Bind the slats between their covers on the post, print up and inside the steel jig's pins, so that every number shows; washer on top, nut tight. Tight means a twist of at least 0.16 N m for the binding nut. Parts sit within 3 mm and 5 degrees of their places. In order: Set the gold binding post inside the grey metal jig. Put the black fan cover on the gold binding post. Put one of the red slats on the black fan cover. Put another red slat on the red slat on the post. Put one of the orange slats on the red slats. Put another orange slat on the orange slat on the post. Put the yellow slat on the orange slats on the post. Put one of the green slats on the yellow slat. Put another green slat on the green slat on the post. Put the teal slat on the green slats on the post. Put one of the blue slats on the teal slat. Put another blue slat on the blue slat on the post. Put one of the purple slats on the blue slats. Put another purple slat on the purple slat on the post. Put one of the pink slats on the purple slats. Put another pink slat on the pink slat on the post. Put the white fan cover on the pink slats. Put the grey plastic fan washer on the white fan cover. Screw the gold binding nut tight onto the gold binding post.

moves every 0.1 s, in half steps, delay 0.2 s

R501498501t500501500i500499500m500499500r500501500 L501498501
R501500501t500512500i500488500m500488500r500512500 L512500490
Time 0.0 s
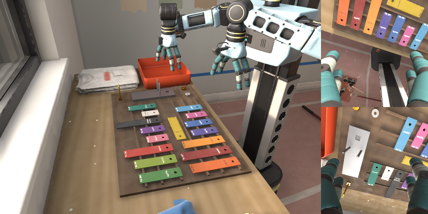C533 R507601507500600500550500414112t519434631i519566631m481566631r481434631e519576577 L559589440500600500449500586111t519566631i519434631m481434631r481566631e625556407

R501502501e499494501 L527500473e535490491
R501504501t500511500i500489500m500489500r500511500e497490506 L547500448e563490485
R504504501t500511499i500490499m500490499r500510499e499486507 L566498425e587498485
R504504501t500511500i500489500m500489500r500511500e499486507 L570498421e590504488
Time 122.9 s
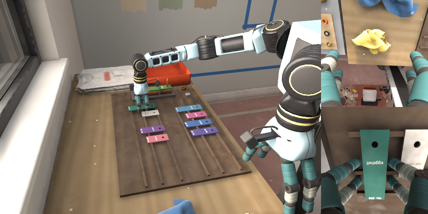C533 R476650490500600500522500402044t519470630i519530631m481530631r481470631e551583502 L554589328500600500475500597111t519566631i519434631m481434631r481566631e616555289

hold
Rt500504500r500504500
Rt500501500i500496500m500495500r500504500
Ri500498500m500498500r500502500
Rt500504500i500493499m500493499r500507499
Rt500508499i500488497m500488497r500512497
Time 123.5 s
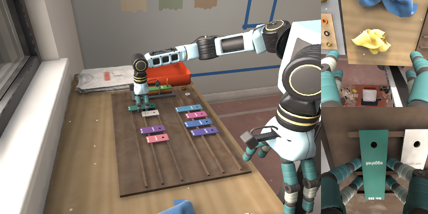C533 R476650490500600500521500402038t519472631i519526631m481526631r481473631e551583502 L554589328500600500475500597111t519566631i519434631m481434631r481566631e616555289

Rt500509498i500487496m500487496r500513496
R503486500r500513497
R503460500r500512497
R504426504t500507498
R509392511
R521380530
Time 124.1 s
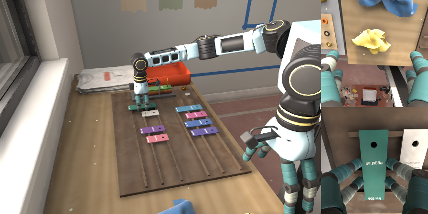C533 R476648490500600500521500402035t519474631i519525631m481525631r481474631e551583503 L554589328500600500475500597111t519566631i519434631m481434631r481566631e616555289

R538384556e528454558
R552410586
R567442608
R575472620499498499500
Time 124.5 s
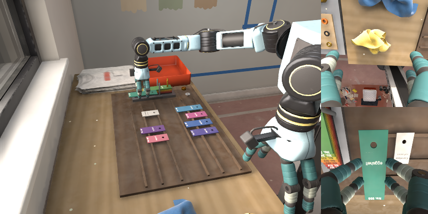C533 R478630494499600500521500402035t519474630i519525631m481525631r481474631e554577510 L554589328500600500475500597111t519566631i519434631m481434631r481566631e616555289

R578490625
R570508610
R553522581
R532526548
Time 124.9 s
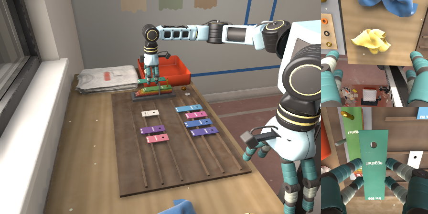C533 R489623512499600500522500402035t519474630i519525631m481525631r481474631e566572523 L554589328500600500475500597111t519566631i519434631m481434631r481566631e616555290

R515518522
hold
R504502501
hold
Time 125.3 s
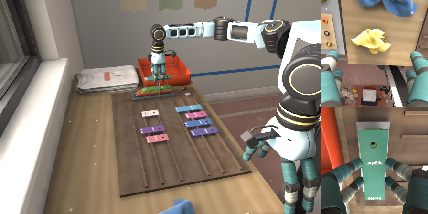C533 R495627523499600499522500402035t519474630i519525631m481525631r481474631e572570528 L554588328500600500475500597111t519566631i519434631m481434631r481566631e616555290

hold
R503500500500502500500
R501504499
R501512499
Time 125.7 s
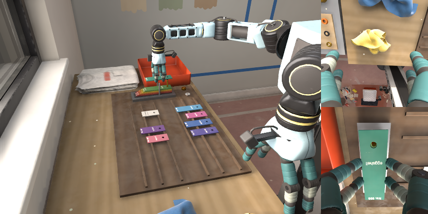C533 R496627523500600500522500402035t519474630i519525631m481525631r481474631e573570528 L554589328500600500475500597111t519566631i519434631m481434631r481566631e616555290

R501520499
R503526500
R503530500
R503538500
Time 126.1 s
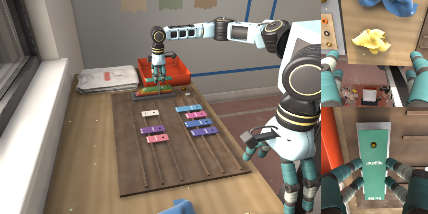C533 R496629523500600500521500402035t519474630i519525631m481525631r481474631e572570528 L554589328500600500475500597111t519566631i519434631m481434631r481566631e616555290

R503544500
R503542500
R503536500
R503522500
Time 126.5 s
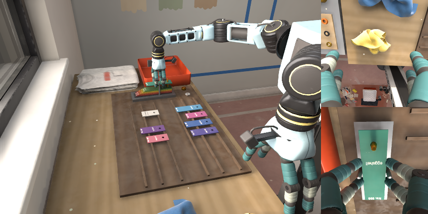C533 R496635523500600499521499402035t519474630i519525631m481525631r481474631e572572527 L554589328500600500475500597111t519566631i519434631m481434631r481566631e616555290

hold
hold
hold
Rt500506499i500491498m500491498r500509498
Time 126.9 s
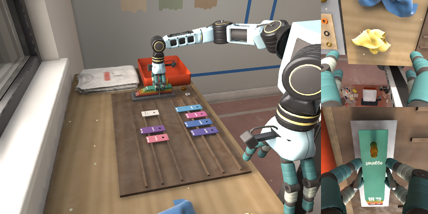C533 R496640523500600499521499402035t519474630i519525631m481525631r481474631e572573527 L554589328500600500475500597111t519566631i519434631m481434631r481566631e616555290

Rt500502499i500497499m500497499r500503499
Rt500499500i500501500m500501500r500499500
Rt500497500i500503500m500503500r500497500
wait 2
R501494499i500502500m500502500
R501476499i500502500m500502500r500499500
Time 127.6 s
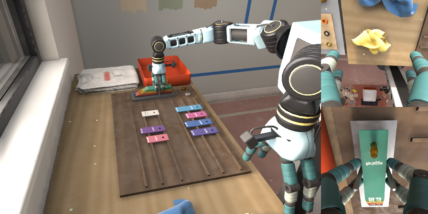C533 R496640523500600500521500402040t519471630i519528631m481528631r481471631e572573527 L554589328500600500475500597111t519566631i519434631m481434631r481566631e616555290

R503454497
R507422495t500499500
R514402488
R538412464r500499500
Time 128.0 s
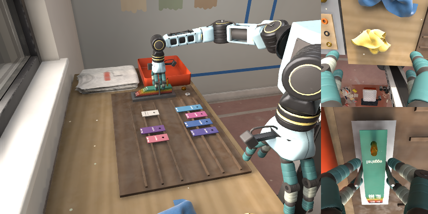C533 R496638523500600500521500402042t519471630i519529631m481529631r481471631e572572527 L554589328500600500475500597111t519566631i519434631m481434631r481566631e616555290

R561440437
R583478416t500500501
R591504407i500501501
R595522402
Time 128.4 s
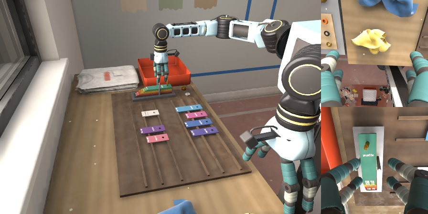C533 R500624519499600500521500402044t519470630i519530631m481530631r481470631e576567530 L554589328500600500475500597111t519566631i519434631m481434631r481566631e616555290

R595530402i500501500
R594540404
R591550410
R580566419
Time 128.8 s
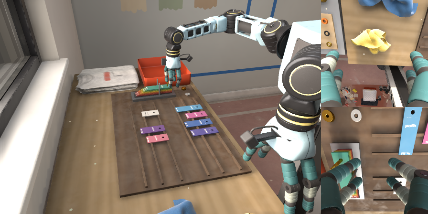C533 R514626503499600501521501402045t519470631i519531631m481530631r481470631e584562534 L554589328500600500475500597111t519566631i519434631m481434631r481566631e616555290

R568578432
R549576453
R529564472499500499500
R515540487
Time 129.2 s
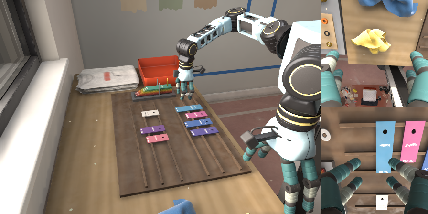C533 R527636490499600501521501402045t519470631i519531631m481530631r481470631e586561535 L554589328500600500475500597111t519566631i519434631m481434631r481566631e616555290

R507520495
R504506498
hold
hold
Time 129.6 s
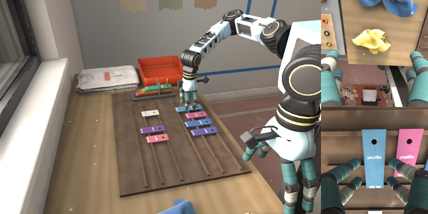C533 R530644486500600500521500402045t519470631i519531631m481530631r481470631e585564534 L554589328500600500475500597111t519566631i519434631m481434631r481566631e616555290

R503510500
R503522500
R503528500
R501528501
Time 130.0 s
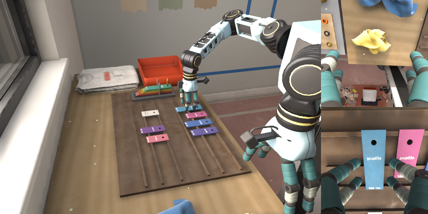C533 R530645486500600500521500402045t519470631i519531631m481530631r481470631e585564534 L554589328500600500475500597111t519566631i519434631m481434631r481566631e616555290

R501518499
hold
hold
R501500501
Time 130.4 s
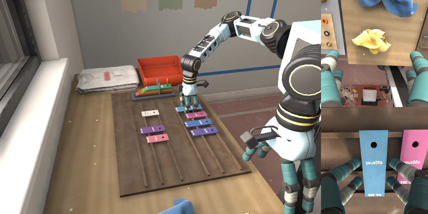C533 R530649486500600500521500402045t519470631i519531631m481530631r481470631e584566534 L554589328500600500475500597111t519566631i519434631m481434631r481566631e616555290

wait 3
Rt500505499i500495500m500495500r500504500
Rt500505499
Rt500505500r500504500
Rt500499500i500495500m500499500r500504500
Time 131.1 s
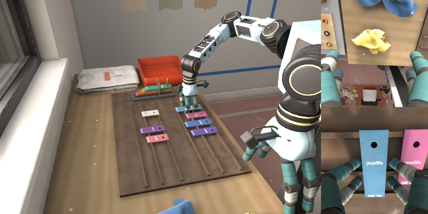C533 R530650486500600500521500402043t519471631i519530631m481529631r481470631e584566534 L554589328500600500475500597111t519566631i519434631m481434631r481566631e616555290

Rt500502500m500496500
Rt500505498i500491498m500491498r500508498
Rt500509498i500488497m500486497r500513497
hold
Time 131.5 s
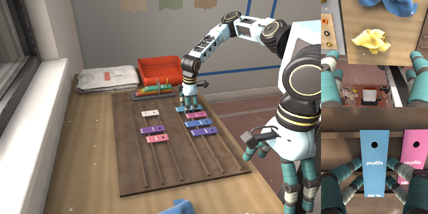C533 R530650486500600500521500402038t519473631i519527631m481527631r481473631e584566534 L554589328500600500475500597111t519566631i519434631m481434631r481566631e616555290

R503496500i500488497
R503474500
R500446500
R495410506
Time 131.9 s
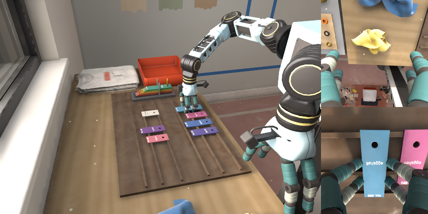C533 R530649486500600500521500402035t519475630i519526631m481525631r481474631e584566534 L554589328500600500475500597111t519566631i519434631m481434631r481566631e616555290

R486386515
R468384538
R445398560
R424426583
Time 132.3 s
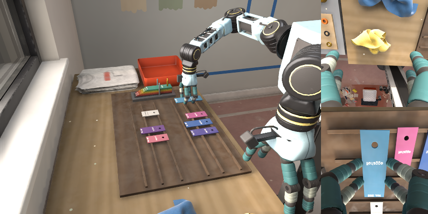C533 R529635488499600500521500402035t519475630i519526631m481525631r481474631e586562535 L554589328500600500475500597111t519566631i519434631m481434631r481566631e616555290

R409452596
R404474605
R403490606
R403498606e441538476
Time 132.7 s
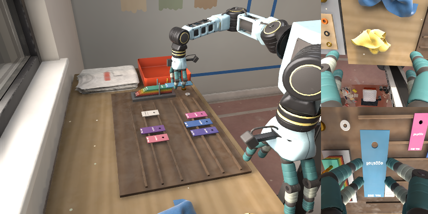C533 R517623501500600499521499402035t519475630i519526631m481525631r481474631e586560535 L554589328500600500475500597111t519566631i519434631m481434631r481566631e616555290

R407508602e435536467
R427520580
R451530553
R474526528
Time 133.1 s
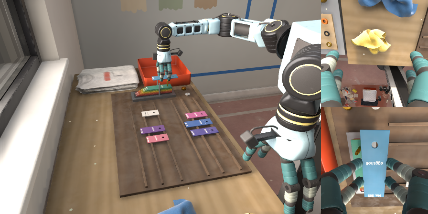C533 R501623518501600498521498402035t519475630i519526631m481525631r481474631e577566531 L554589328500600500475500597111t519566631i519434631m481434631r481566631e616555290

hold
hold
hold
hold
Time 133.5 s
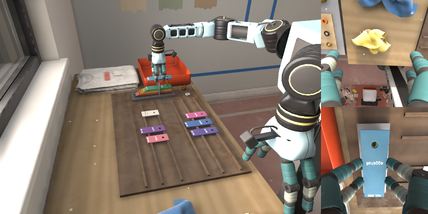C533 R496627523500600499521499402035t519475630i519526631m481525631r481474631e572569528 L554589328500600500475500597111t519566631i519434631m481434631r481566631e616555290

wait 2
R501500499500498500500
R501504499500496500500
R500510497
R501518499
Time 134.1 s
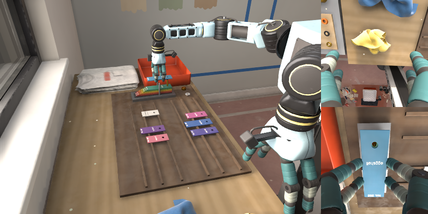C533 R496627523500600500521500402035t519475630i519526631m481525631r481474631e572569528 L554589328500600500475500597111t519566631i519434631m481434631r481566631e616555290

R501524499
R503530500
R503536500
R503540500
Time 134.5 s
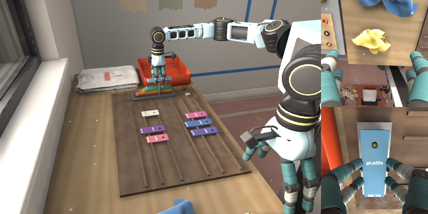C533 R495630523500600500523500403035t519475630i519526631m481525631r481474631e572570528 L554589328500600500475500597111t519566631i519434631m481434631r481566631e616555290

R503540500
R501532499
R501520499
hold
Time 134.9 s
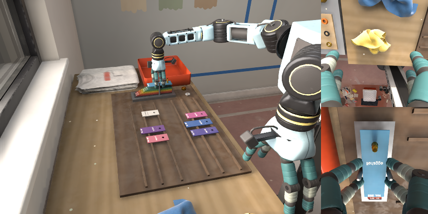C533 R495637523500600500523500403035t519475630i519526631m481525631r481474631e571572527 L554589328500600500475500597111t519566631i519434631m481434631r481566631e616555289

R503502500
hold
hold
hold
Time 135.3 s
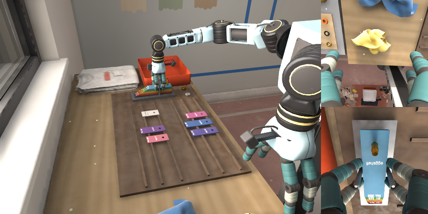C533 R495639523500600500523500403035t519475630i519526631m481525631r481474631e571573527 L554589328500600500475500597111t519566631i519434631m481434631r481566631e616555290

Rt500504500i500494499m500494499r500506499
Rt500499500i500501500m500500501r500499500
Rt500498500i500502500m500502500r500498500
Rt500497500i500504500m500503500r500497500
hold
Ri500502500
Rt500499500m500502500r500499500
Rt500499500r500499500
R501486499t500499500
R501464499t500499500
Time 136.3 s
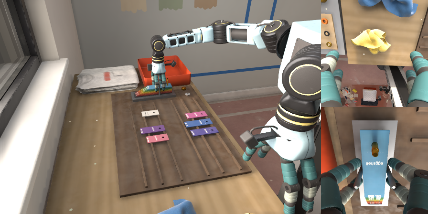C533 R495639523500600500523500403043t519471631i519530631m481529631r481471631e571573527 L554589328500600500475500597111t519566631i519434631m481434631r481566631e616555290

R505434494
R511406485
R525406464
R545428433
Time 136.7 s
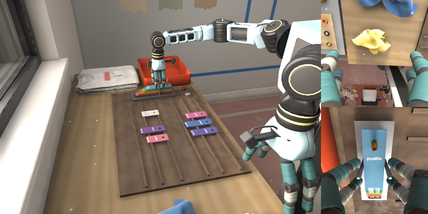C533 R496633523500600500523500403044t519470631i519530631m481530631r481470631e572572527 L554589328500600500475500597111t519566631i519434631m481434631r481566631e616555290

R562462405
R573492388
R576508382
R577516381
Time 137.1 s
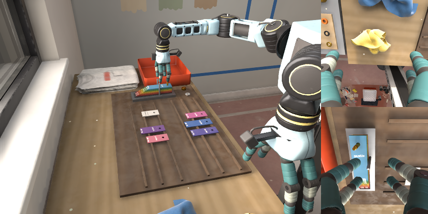C533 R502622512499600501523501403044t519470631i519530631m481530631r481470631e576567530 L554589328500600500475500597111t519566631i519434631m481434631r481566631e616555290

R578518379
R580518380
R580520380499502499500
R578522382
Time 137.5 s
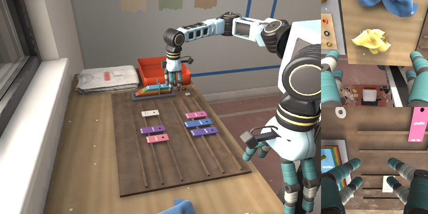C533 R512624495499600501523501403044t519470631i519530631m481530631r481470631e580565532 L554589328500600500475500597111t519566631i519434631m481434631r481566631e616555290

R577526381
R576534382
R570548391e459538473
R564566404e460546469
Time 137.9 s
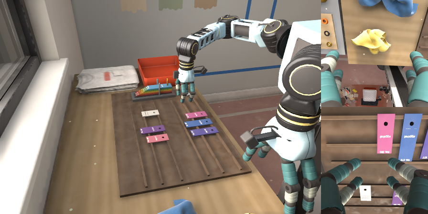C533 R526629474499600501522501402044t519470631i519530631m481530631r481470631e578568531 L554589328500600500475500597111t519566631i519434631m481434631r481566631e616555290

R551572424
R533570452
R519552477
R510530493
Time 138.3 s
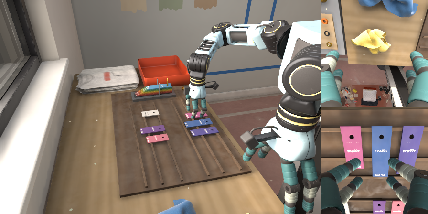C533 R535639458500600501522501402044t519470631i519530631m481530631r481470631e571575526 L554589328500600500475500597111t519566631i519434631m481434631r481566631e616555290

hold
hold
hold
hold
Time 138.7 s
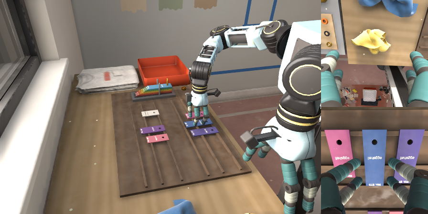C533 R537644457500600500522500402044t519470631i519530631m481530631r481470631e570579525 L554589328500600500475500597111t519566631i519434631m481434631r481566631e616555290

R501512499
R501522499
R503530500
R503528500
R501520501
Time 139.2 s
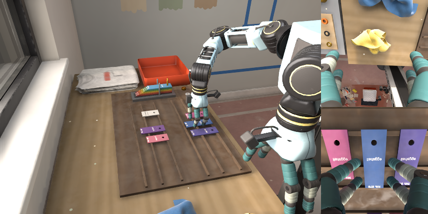C533 R537646456500600500522500402044t519470631i519530631m481530631r481470631e570579524 L554589328500600500475500597111t519566631i519434631m481434631r481566631e616555290

hold
hold
hold
hold
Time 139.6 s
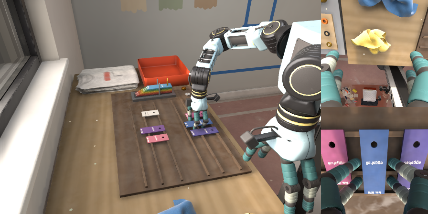C533 R537650456500600500522500402044t519470631i519530631m481530631r481470631e570580524 L554589328500600500475500597111t519566631i519434631m481434631r481566631e616555290

Rt500505500i500495500m500494500r500505500
hold
Ri500495500
Rt500501500i500499500m500498499r500501500
Rt500503499i500494498m500493498r500506499
Rt500507498i500489497m500488496r500511497
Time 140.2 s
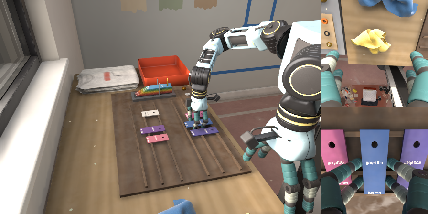C533 R537650456500600500522500402038t519473631i519527631m481527632r481473631e570580524 L554589328500600500475500597111t519566631i519434631m481434631r481566631e616555290

Rt500509498i500486496m500486496r500514496
hold
R503488500r500513497
R503466500
R500436503
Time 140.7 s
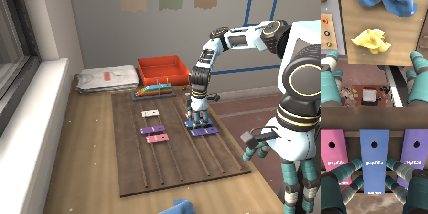C533 R537650456500600500522500402035t519474631i519526631m481525631r481474631e570580524 L554589328500600500475500597111t519566631i519434631m481434631r481566631e616555290

R495406509
R485390525
R472392548
R456408574
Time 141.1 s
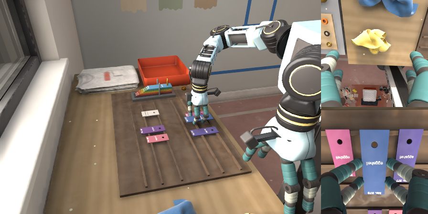C533 R537641457499600500522500402035t519474631i519526631m481525631r481474631e570578525 L554589328500600500475500597111t519566631i519434631m481434631r481566631e616555290

R443432594
R435456606
R431476613
R429488616
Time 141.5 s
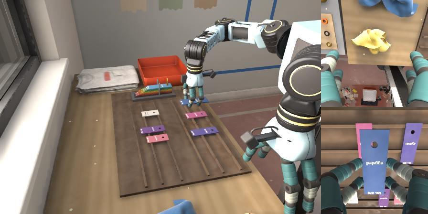C533 R530626467500600500522500402035t519474631i519526631m481525631r481474631e575570529 L554589328500600500475500597111t519566631i519434631m481434631r481566631e616555290

R429494616
R429496616
R430498618
R430500618
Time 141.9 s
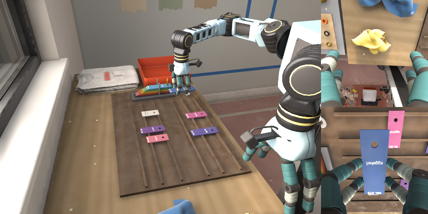C533 R519623485500600500522499402035t519474631i519526631m481525631r481474631e579566532 L554589328500600500475500597111t519566631i519434631m481434631r481566631e616555290

R430500618
R430502615
R431506613
R442516596
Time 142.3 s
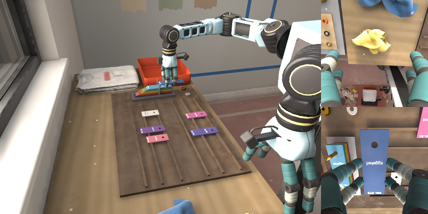C533 R507623504501600499522499402035t519474631i519526631m481525631r481474631e579566532 L554589328500600500475500597111t519566631i519434631m481434631r481566631e616555290

R461526570e472512483
R478526539
R491518519
hold
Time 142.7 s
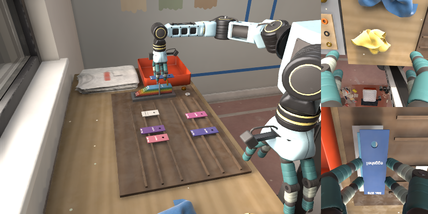C533 R497625521501600499522499402035t519474631i519526631m481525631r481474631e573569528 L554589328500600500475500597111t519566631i519434631m481434631r481566631e616555290

hold
hold
hold
hold
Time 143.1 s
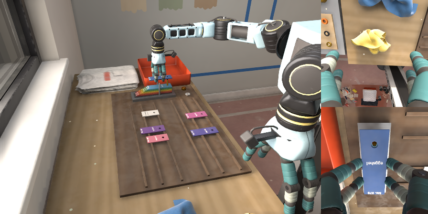C533 R496627523500600500522500402035t519474631i519526631m481525631r481474631e572570528 L554589328500600500475500597111t519566631i519434631m481434631r481566631e616555290

hold
R503498497
hold
hold
R501498499
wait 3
R501500499
R501504499
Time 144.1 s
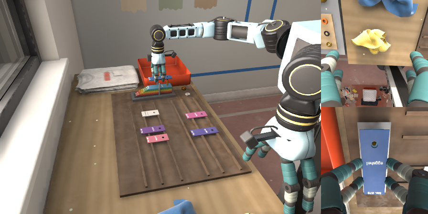C533 R495627523500600500522500402035t519474631i519526631m481525631r481474631e572570528 L554589328500600500475500597111t519566631i519434631m481434631r481566631e616555290

R501514499500498500500
R503524500
R503534500
R503540500
R503544500
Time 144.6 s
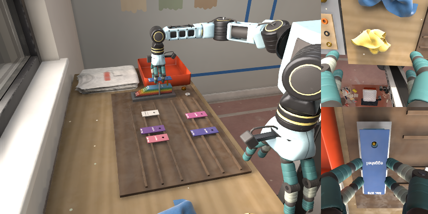C533 R495629523500600500523500403035t519474631i519526631m481525631r481474631e572570527 L554589328500600500475500597111t519566631i519434631m481434631r481566631e616555290

R503540500
R503530500
hold
hold
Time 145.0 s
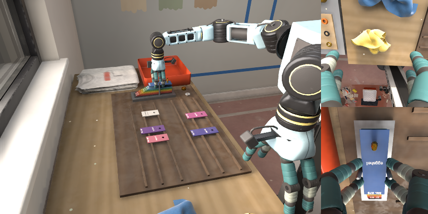C533 R495636523500600500523500403035t519474631i519526631m481525631r481474631e571572527 L554589328500600500475500597111t519566631i519434631m481434631r481566631e616555290

hold
Rt500506499i500491498m500491498r500510498
Rt500502499i500497499m500497499r500503499
Rt500499500i500501500m500501500r500499500
Rt500497500i500503500m500503500r500497500
Rt500497500i500503500m500503500r500497500
